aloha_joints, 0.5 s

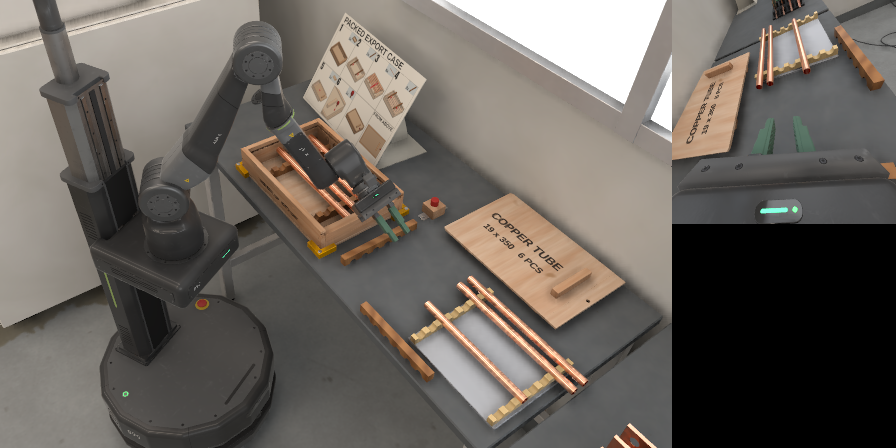R joints -33 40 109 -106 41 -17, 593 204 90, 80 -23 -56, -44 -85 -28, 25. Torso joints 428. Base. Camera 947 -870 1225, -31 64 -70, 89 46 3
[-0.581, 0.705, 1.898, -1.847, 0.715, -0.293, 0.23, 0.428, 0.000, 0.000, 0.000]

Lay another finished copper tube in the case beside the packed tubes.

[-0.389, 0.844, 1.623, -1.856, 0.582, -0.490, 0.23, 0.428, 0.000, 0.000, 0.000]
